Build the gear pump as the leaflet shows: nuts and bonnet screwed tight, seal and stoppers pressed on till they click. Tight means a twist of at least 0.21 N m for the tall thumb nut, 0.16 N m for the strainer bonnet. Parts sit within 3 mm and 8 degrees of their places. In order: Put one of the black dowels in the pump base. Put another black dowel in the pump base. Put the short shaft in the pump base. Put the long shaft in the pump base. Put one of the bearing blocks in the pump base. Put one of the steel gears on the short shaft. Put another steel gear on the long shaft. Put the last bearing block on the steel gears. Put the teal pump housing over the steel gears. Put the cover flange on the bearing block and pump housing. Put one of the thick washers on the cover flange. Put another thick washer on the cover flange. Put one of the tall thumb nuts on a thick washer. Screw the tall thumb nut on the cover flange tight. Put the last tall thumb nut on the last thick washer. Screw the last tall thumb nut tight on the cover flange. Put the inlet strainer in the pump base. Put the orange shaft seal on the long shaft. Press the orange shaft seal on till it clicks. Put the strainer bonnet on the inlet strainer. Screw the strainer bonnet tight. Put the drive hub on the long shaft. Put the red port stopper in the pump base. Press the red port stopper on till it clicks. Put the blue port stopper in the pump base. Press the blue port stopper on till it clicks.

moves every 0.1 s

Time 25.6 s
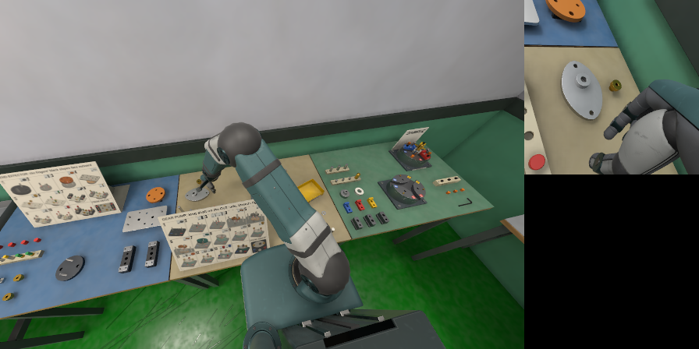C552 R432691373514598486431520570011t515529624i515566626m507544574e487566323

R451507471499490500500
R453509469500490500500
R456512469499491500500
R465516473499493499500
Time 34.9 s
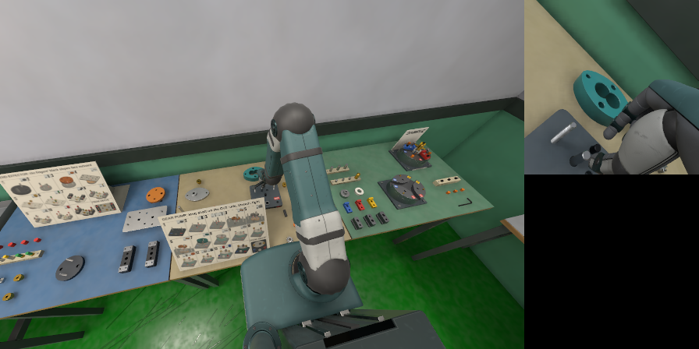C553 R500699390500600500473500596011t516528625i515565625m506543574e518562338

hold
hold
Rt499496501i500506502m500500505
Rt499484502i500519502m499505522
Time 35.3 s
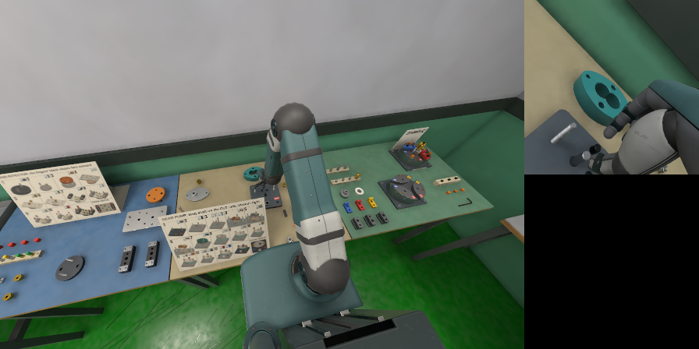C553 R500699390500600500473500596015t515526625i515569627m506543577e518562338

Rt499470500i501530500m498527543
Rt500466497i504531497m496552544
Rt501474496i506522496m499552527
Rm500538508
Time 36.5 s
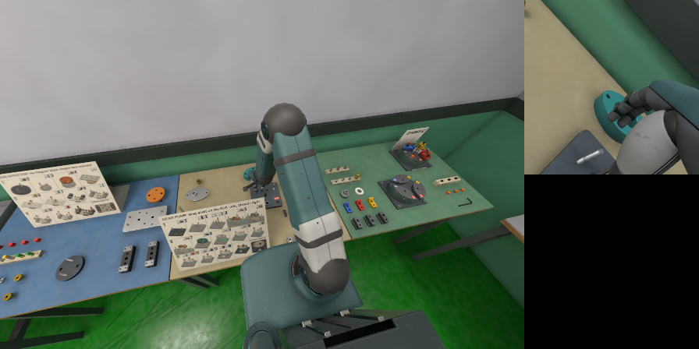C552 R486697385498600498465502594073t516504624i521590626m504594625e513561335

R449491482497492502500t499513500i500489500m500488500
R448491482497492502500t500514500i500489500m500488500
R447491481497493502500t500513500i500490500m500488500
R446492481497493503500t500510500i500489500m500488500
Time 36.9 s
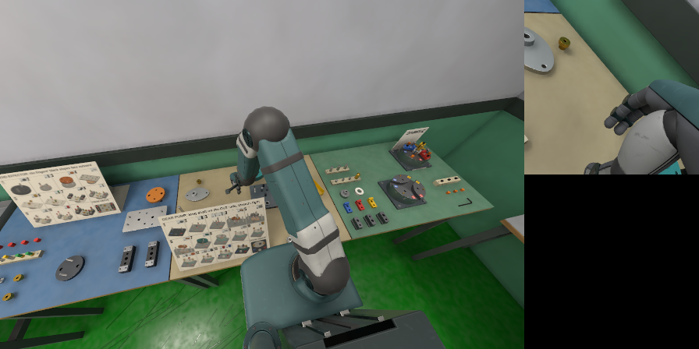C552 R464693377496600493454505589045t515519624i521578626m504580625e503559328

R447492481497493502500t500509500i500488500m500488500
R447492481497493502500t500504500i500495500
R447492481497494502500t501502499i500497499m500499499
R447493480497494502500t500502500i500497500m500496500
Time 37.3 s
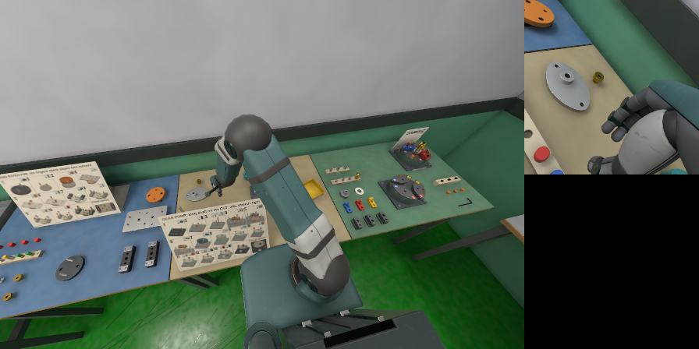C552 R441689369495599488446507584030t515525624i521570625m504571625e493559322

R447494480497495502500i500496500m500499500
R448495481497496502500t500506499i500494499m500497500
R447495481497496502500t500501500i500498500
R448496481497496502500t500505499i500496499m500497500
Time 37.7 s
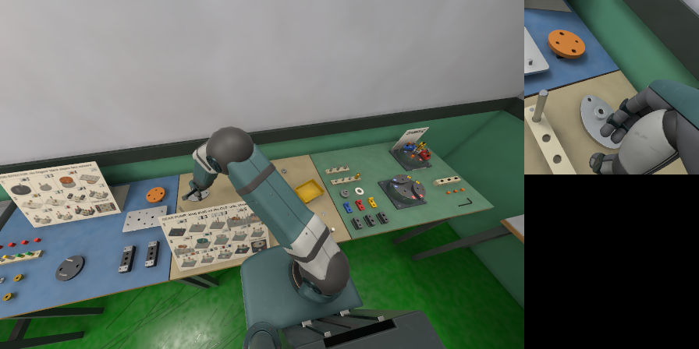C553 R418687361494598483440510579023t515529624i521565625m504568625e484562317

R448498481497497502500t500499500i501500500m500500501
R449501481497497502500t500505499i500497499m500498500
R457507484498497502500t500497501i500503501m500499500
R469511488
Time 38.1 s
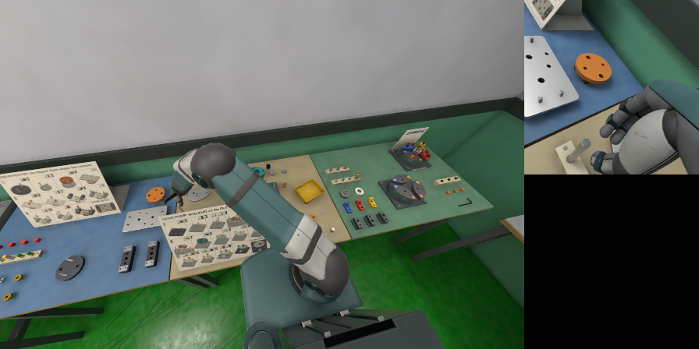C552 R399689354493597479436512576020t515530624i521564625m504566625e476570313

R484508494499500501500
Ri500501500
R500500499
hold
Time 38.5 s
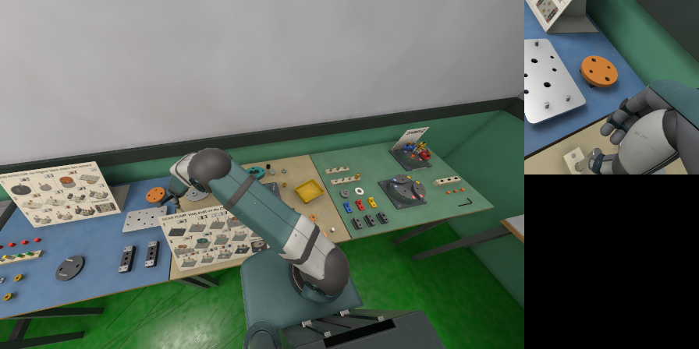C552 R396690353492597478436512576024t515527624i521566625m504566625e473573313

R500501500
R500505500
R501510500
R500517499
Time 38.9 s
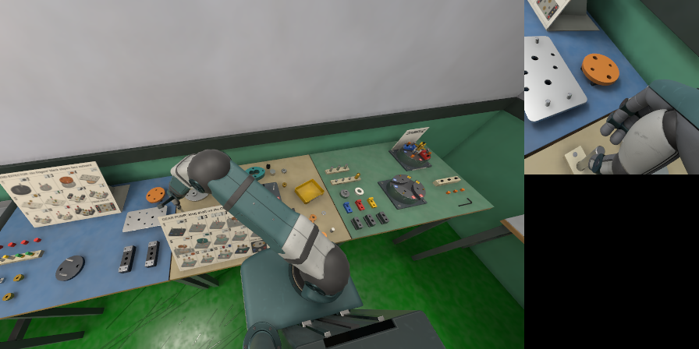C552 R396693353492597478436512576024t515527624i521566625m504566625e472574313

R500522499
R500522500
R500519501
R501511500
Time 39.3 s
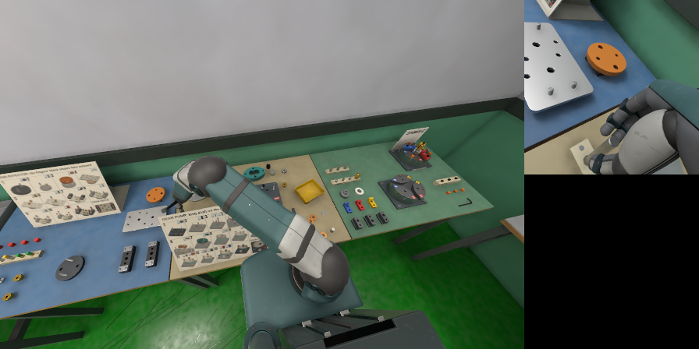C553 R396703353492597478436512576024t515527624i521566625m504566625e470581314

R501504500
hold
hold
Rt500506500i500495500m500495500
hold
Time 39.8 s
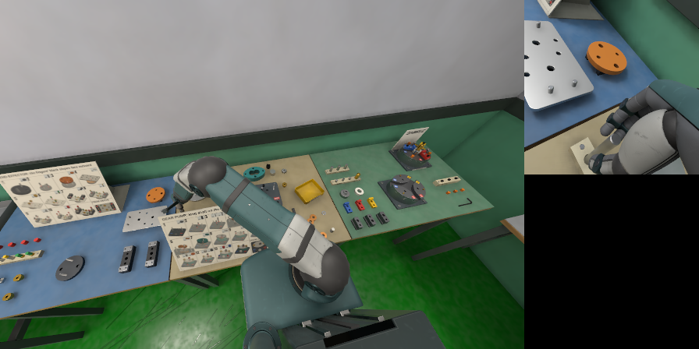C553 R396703353492597478436512576022t515528624i521565625m504565625e470582315

Ri500495500m500495500
Rt500505500i500494500m500495500
Rt500504500i500495500m500495500
Rt500504500i500494500m500495500
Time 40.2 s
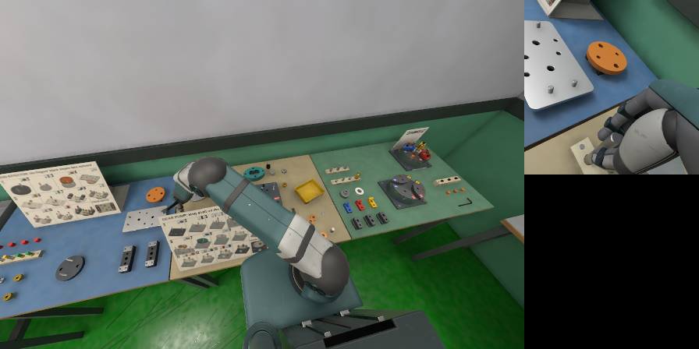C552 R396703353492597478436512576008t515535625i521558626m504558625e470582315

Rt500505500i500494500m500495500
Rt500501500i500498500m500499500
Rt500508498i500496498m500498499
R500500500t501514494i499493496m500497497
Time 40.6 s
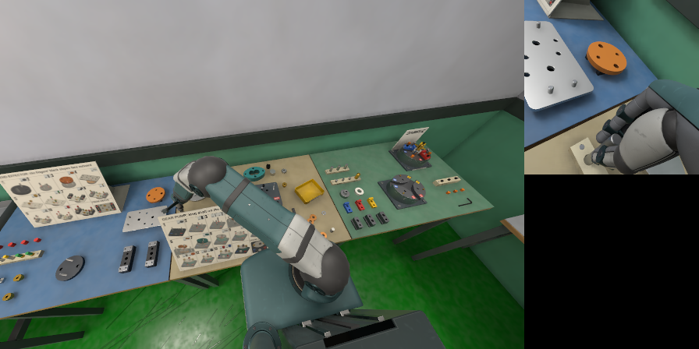C552 R396703353492597478436512576005t515536625i521555626m504556626e470582315

Rt502518493i499490495m500495497
Rm501494497
Rm501492497
Rm501491496
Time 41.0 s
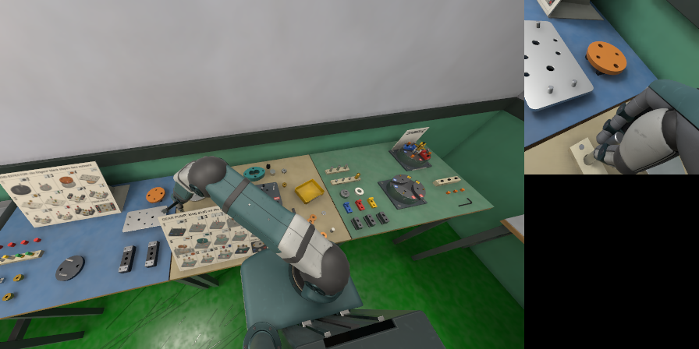C553 R396703353492597478436512576001t515539624i521553624m504558626e470582315

Ri499492497
hold
hold
R500499499
R500499498
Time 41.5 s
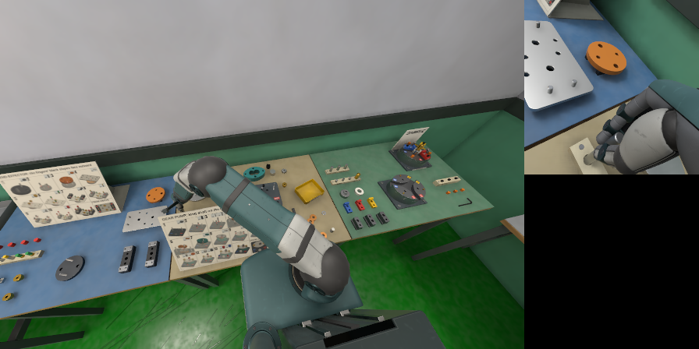C553 R396703353492597478436512576001t515539624i521553624m504558626e470582315

hold
hold
hold
R499494500
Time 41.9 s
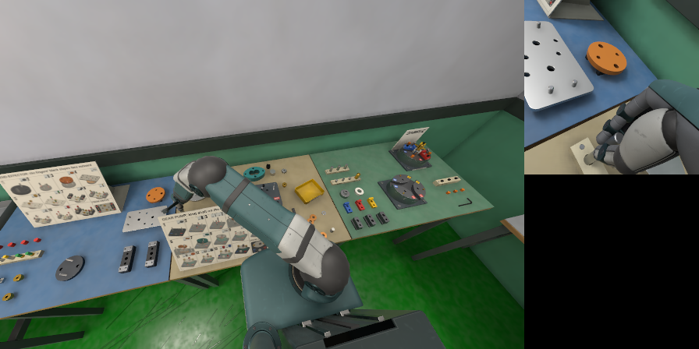C553 R396703353492597478436512576001t515539624i521553624m504558626e470582314

R499489500
R499488500
R501487500
R508481503500501500500
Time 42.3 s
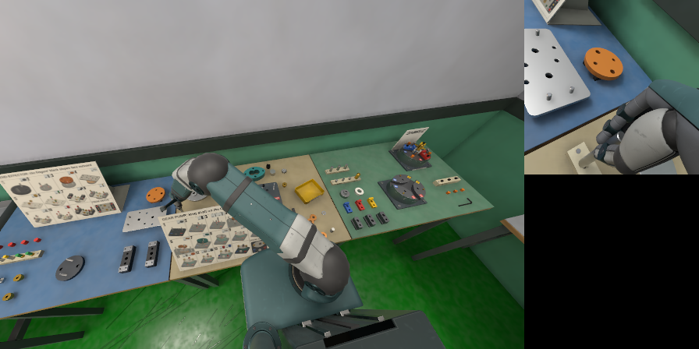C553 R396697353492597478436512576001t516539624i521553624m504557625e471578314

R517475506500502500500
R531473510501504500500
R542473514501505501500
R547475516501506501500
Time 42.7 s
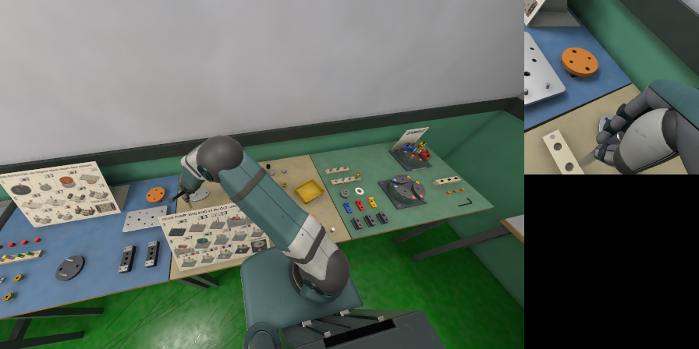C553 R411685358489597481441510580001t516539623i521553624m504557625e479566314

R549479516501507500500t501514495m501490495
R550482516501508500500
R552484517501508500500
R552486518501509500500
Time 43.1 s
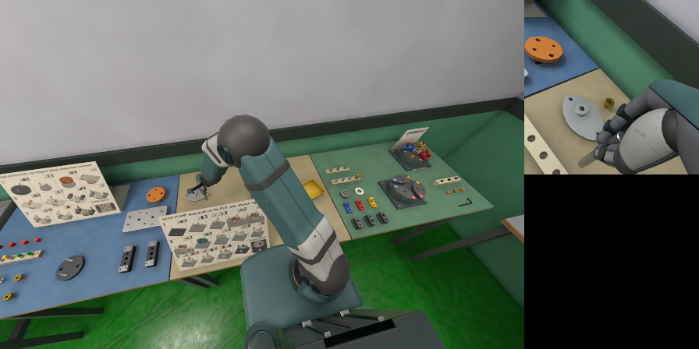C552 R432678365486598484451508587001t516539624i521553624m504557625e492554315

R553487518501509500500
R553489518501509500500
R554491519501510500500
R555493519501511500500
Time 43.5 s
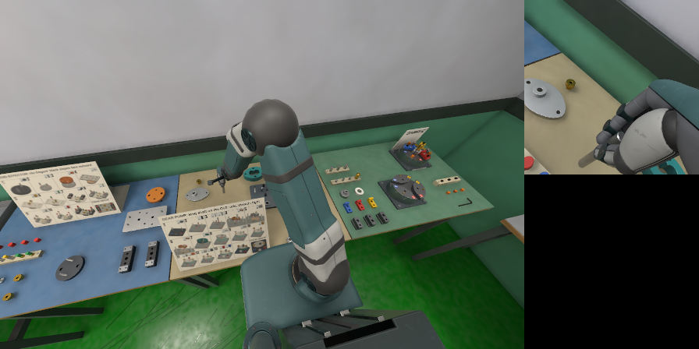C552 R455673373483598488465506594001t516539624i521553624m504557625e504547315

R554495519501511500500
R555498519502511499500
R555500519502511499500
R555504519502512500500
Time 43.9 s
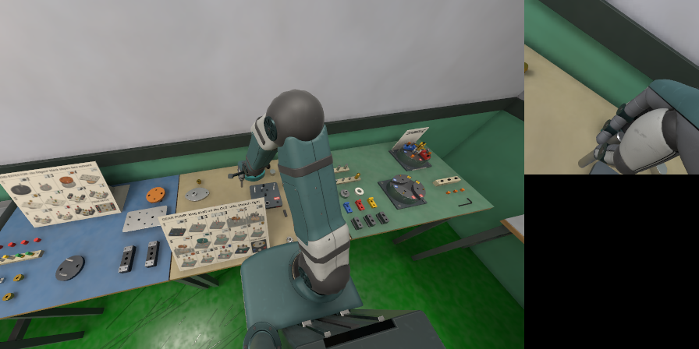C552 R477672380481598493482503598001t516539624i521553624m504557625e514544317

R555509518502512500500
R553515518501512499500
R551522517501511499500t500514495i499493498
R544531515502510499500
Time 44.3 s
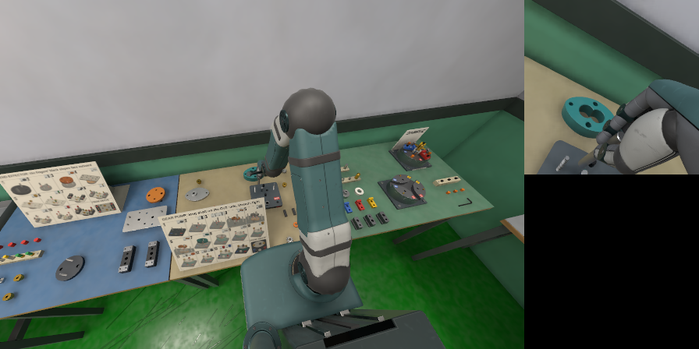C552 R498680387481598498499501600001t515539624i521553625m504557625e521547324

R536539512502508499500
R524540508501505499500
R513535504
R506521502
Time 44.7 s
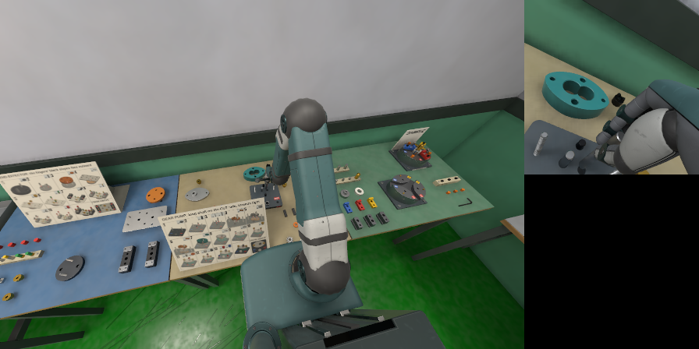C553 R507696390482598500505501600001t515539624i521553625m504557625e524559336

hold
R502500500
hold
hold
hold
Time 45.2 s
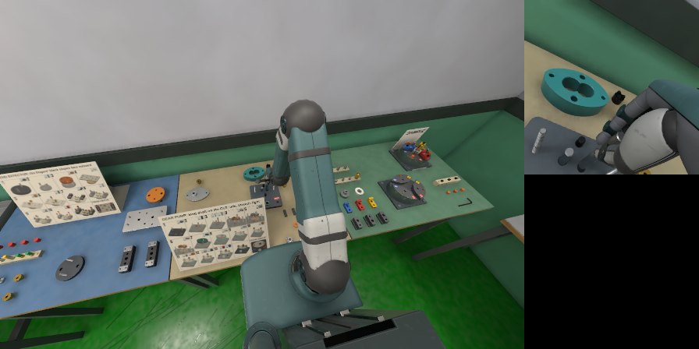C553 R507696390482598501505500600001t515539624i521553625m504557625e524560338

R500500501
R500500502
hold
R500500500
hold
Rt501514495i500494497m501489494
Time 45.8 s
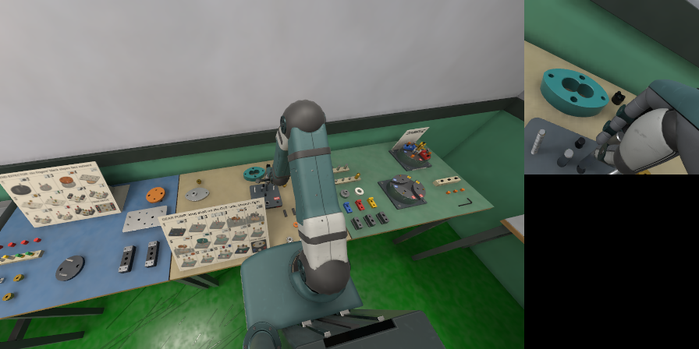C552 R507697391482598501505500600001t515539624i521553625m504557625e524561338

R500500500
R500501500500498498500
R500503499500496497500
R499505499500496497500
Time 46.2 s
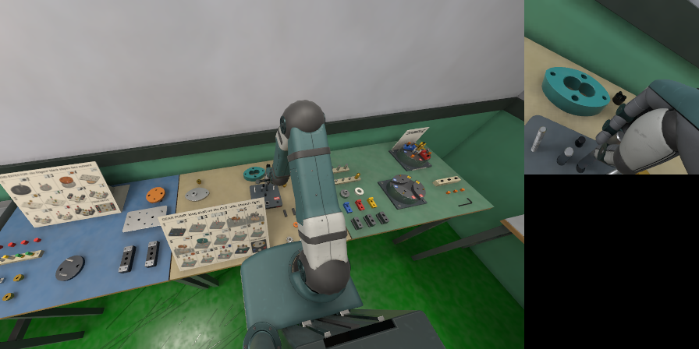C553 R507697390484599500502500600001t516539624i522552624m504557625e523561338

R499507500500497498500
R500507500
R500507500
R500509500
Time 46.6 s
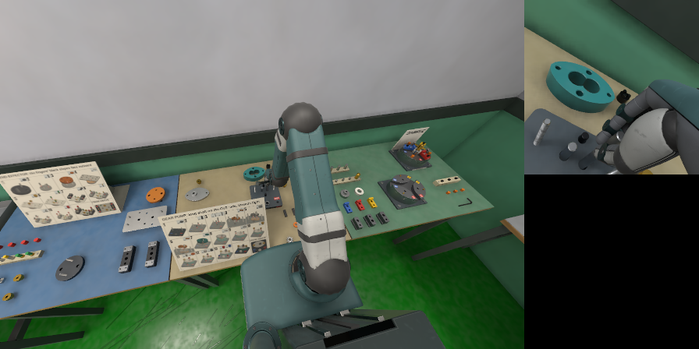C553 R507700390486599500499500600001t516539624i522552624m504557625e523564340

R500509500
hold
hold
R500500499
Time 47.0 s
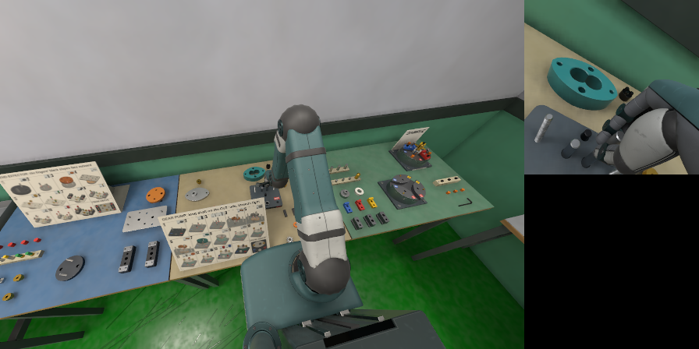C553 R507703391486599500499500600001t516539624i522552624m504557625e523566342

hold
hold
Rt500510497i499496499m500491496
Rt500504499i500499500m500497499
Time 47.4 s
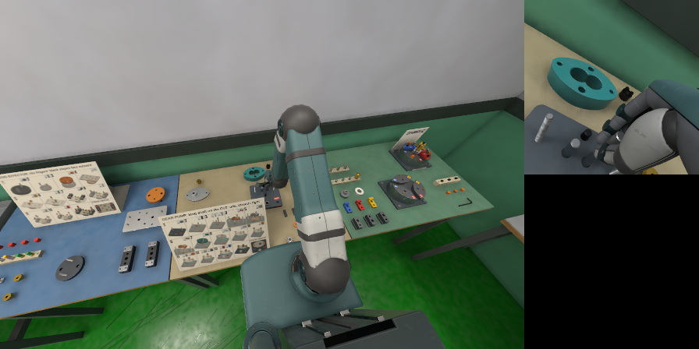C552 R507703390486599500499500600001t516539624i521553625m504557625e523566342

Rt500499500i500501500m500501500
Rt500497500i500503500m501503500
Rt500495500i500504500m501505500
Ri500504500
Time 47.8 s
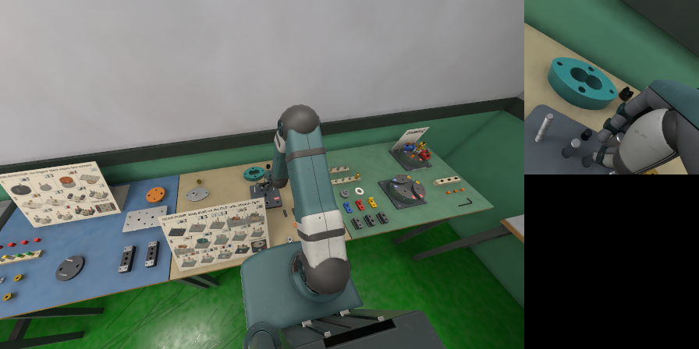C553 R507703390486599500499500600009t515535624i522556625m505561625e523566342

Rt500498500i500504500m500502500
Rt500499500i500503500
Rt500499500i500503500
hold
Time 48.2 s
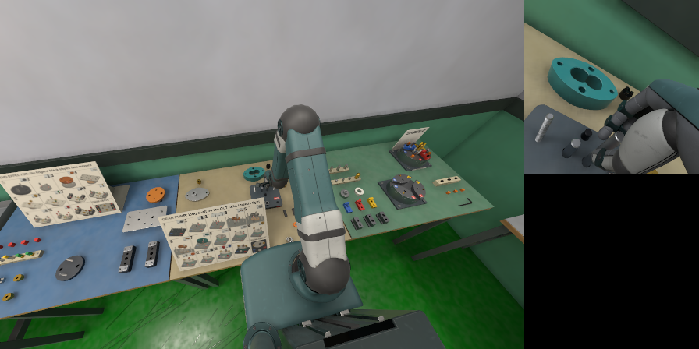C553 R507703390486599500499500600013t516533624i522560625m504562626e523566342

R500498500i500502501
R500490500
R500481500
R500475500
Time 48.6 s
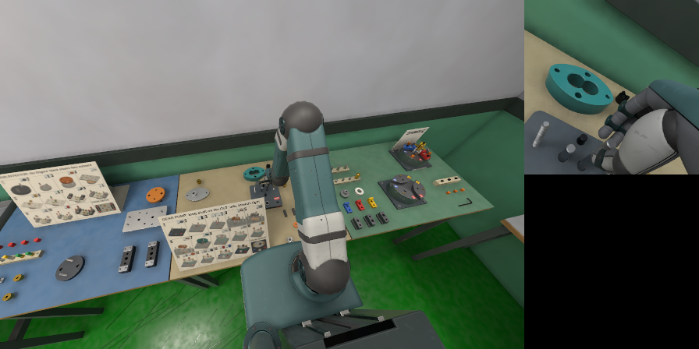C553 R507697390486599500499500600014t515533624i522562626m504562626e523562339

R503474499
R514478496500499497500
R527482493500498494500
R539491490500498492500
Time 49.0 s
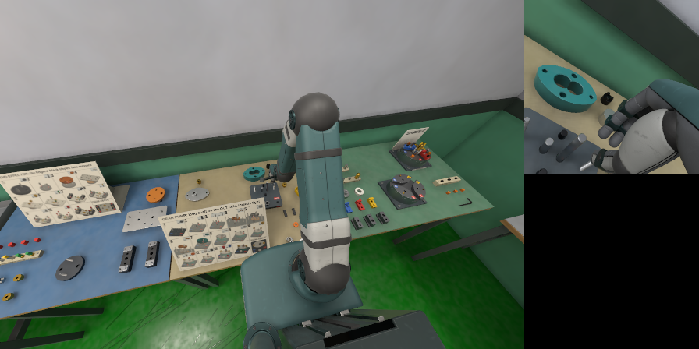C552 R515688388492600500497500600014t516533624i522562626m504562626e527553332

R546499488500498490500
R549504487500497490500
R550507487500498489500
R551509486501498489500
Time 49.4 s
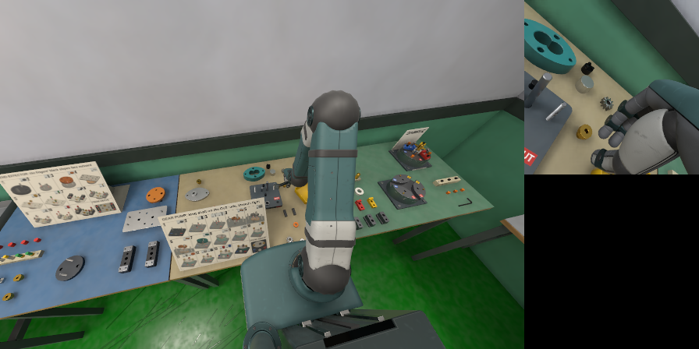C552 R537690382507600500494500600014t516533624i522562626m504562626e537552332

R550510486501499489500
R550510486500499490500
R551511486500500489500
R551512486501500489500
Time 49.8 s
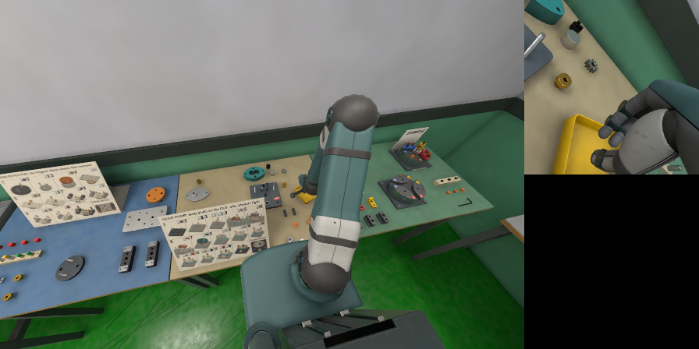C552 R558695376522597502492500600014t516533624i522562626m504562626e548555334

R550513486501501489500
R550512487501501490500
R550513487501502489500
R550514486500502489500
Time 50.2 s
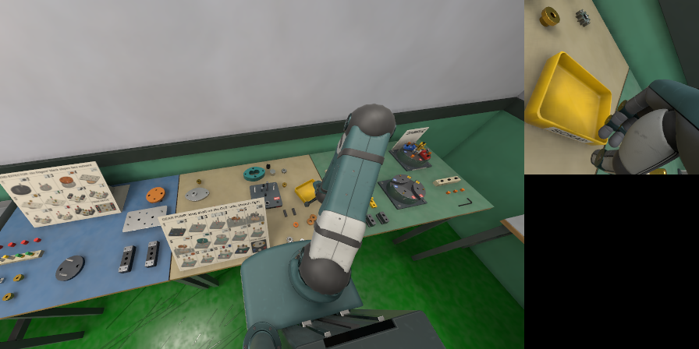C552 R580701371537593502494500600014t516533624i522562626m504562626e561561335

R550514486500503490500
R550514486501503490500
R548514486501503489500
R542512488500503491500
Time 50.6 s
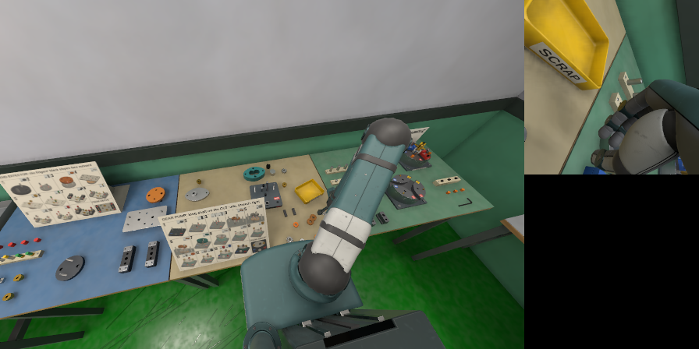C553 R600707365551586501499500600014t516533624i522562626m504562626e575570335

R533509491500502493500
R519505495
hold
hold
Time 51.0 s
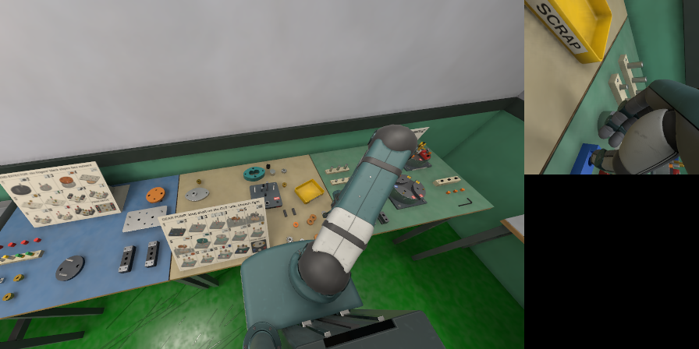C553 R607708363555584500500500600014t516533624i522562626m504562626e581574333

R501500499500500500500
R501500499
hold
Rt499498501i499502501m500499499
Rt499489502i498513502m500493494
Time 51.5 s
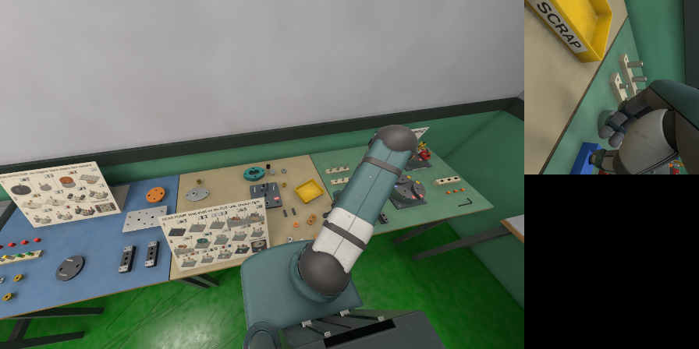C553 R607708363555584500500500600015t515532624i521562626m504562625e581574333

Rt499474503i497528502m501482476
Rt500463499i495537498m501481459
Rt501466496i496530495m502492461
Rt501479496m501498477
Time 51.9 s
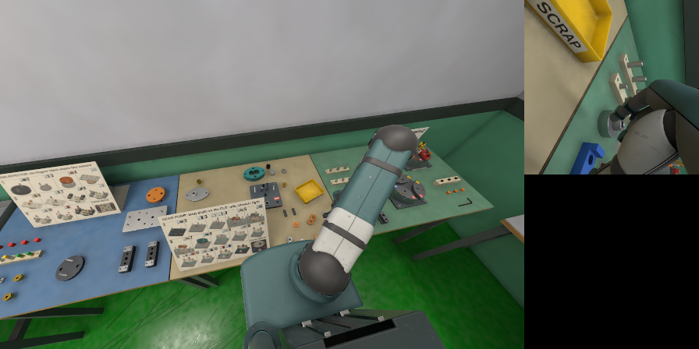C553 R607708363555584500500500600058t515498625i517600626m506542585e581574333

Ri499506498m500500492
Rm500500495
hold
hold
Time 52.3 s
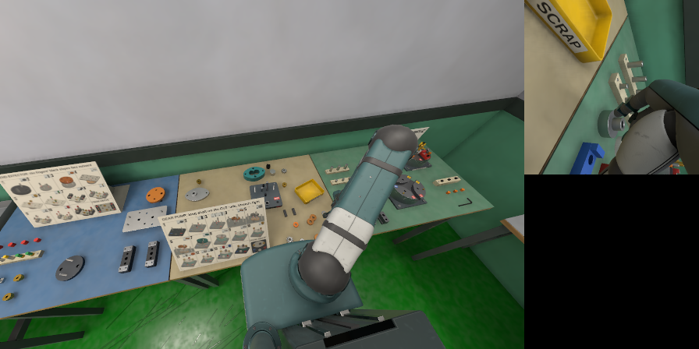C553 R607708363555584500500500600071t515488623i516605624m506543575e581574333

B498500503
B492500514
B484500529
R499499499 B477499543
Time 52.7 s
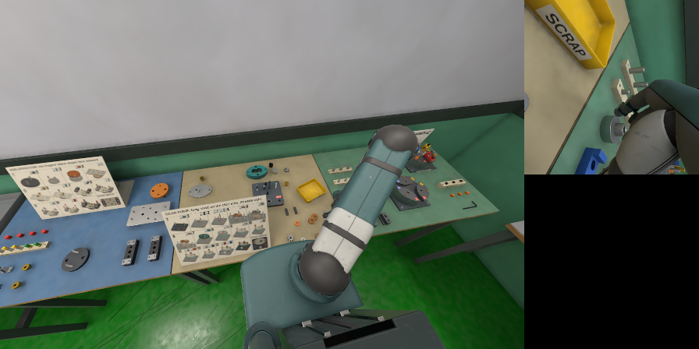C553 R607709363555584500500500600071t515488623i516605624m506543574e581574333

B470499555
B465498563
B461498569
B460497572
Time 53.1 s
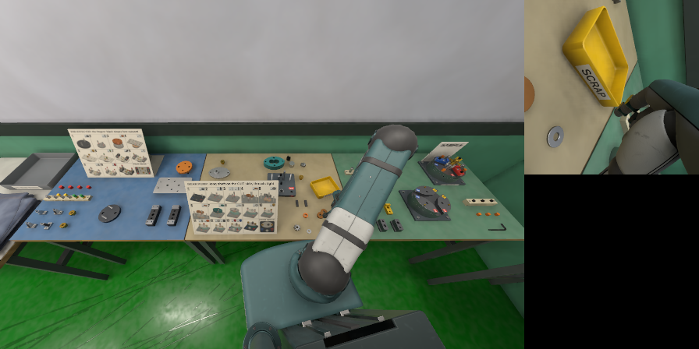C553 R607708363555584500500500600071t515488623i516605624m506543574e581574333

B460497571
R499500501 B462498566
B466498558
B473498550
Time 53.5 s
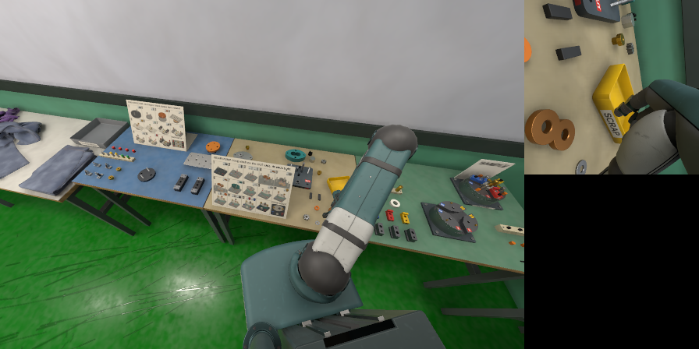C552 R607708364555584500500500600071t515488623i516605624m506543574e581574334

R500500501 B479499537
R501500501 B487499521
hold
R501501500
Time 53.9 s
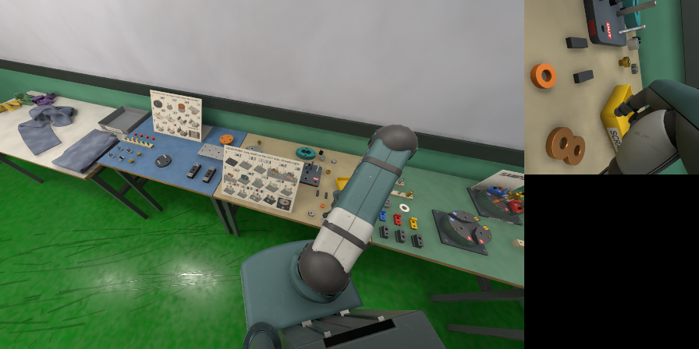C552 R607708364555584500500500600071t515488623i516605624m506543574e581574334

hold
hold
Rt500501500i500499500
R502500498500501500500t500511501i500489501
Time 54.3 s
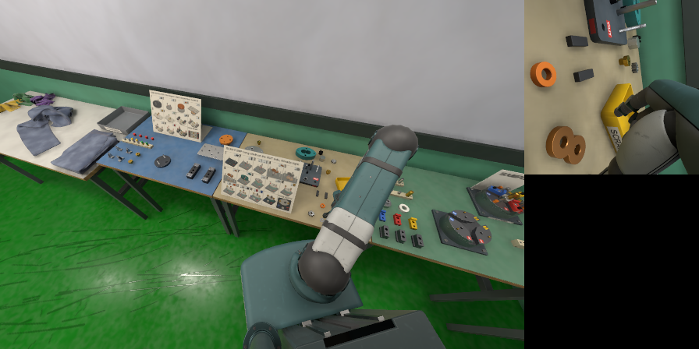C552 R607708363555584500500500600071t515488623i516605624m506543574e581574334

R503500497t500516501i500488501
R502499497500501500500t500515501i500485501
Rt499513500i499486500
R500500500t499512500i499487500
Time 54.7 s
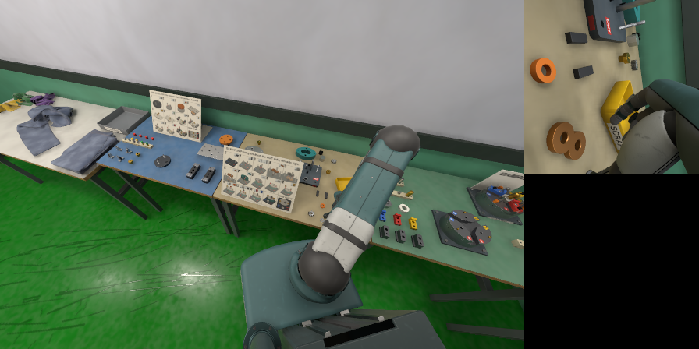C552 R608708362555584499502500600044t515506624i516587625m506543574e582574333

Rt500505500i500497500
Rt501510500i501493500m500500498
Rt500499500i500499500m500501500
Rt500505500i500492500m500500499
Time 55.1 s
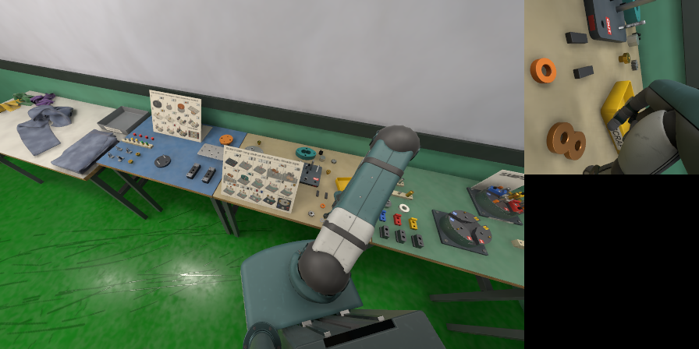C552 R608708362555584499502500600031t515515625i516579625m506544573e582574333

R500504500t500499500i500499500m500500501
R499518500t500507499i500493499m500500499
R499530500t500499500i500503500m500500501
R499527500t500499500
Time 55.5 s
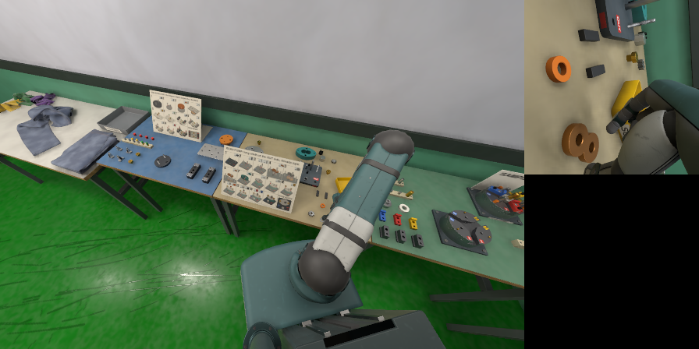C552 R608715362555584499502500600026t515518624i515574625m506544573e584581336

R499517500
R499507500
hold
hold
Rt501505500i500495500
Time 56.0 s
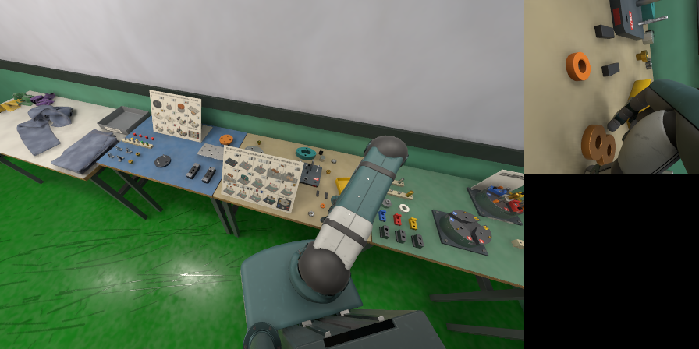C552 R608720362555584499501500600031t515515624i515579625m506544574e585585337

Rt500505500
Rt500505500
R500501500t500505500i500495500
Rt501504500i500495500
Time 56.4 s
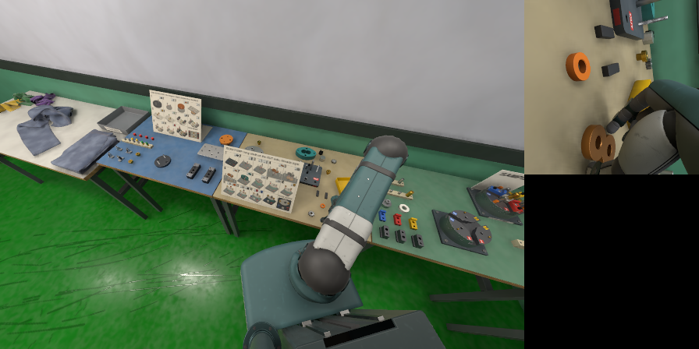C552 R608720362555584499501500600024t514519624i515575625m506544574e585585337

Rt501504500i500495500
Rt501505500i500494500
Ri500498500
Rt501505499i501494499m500500499
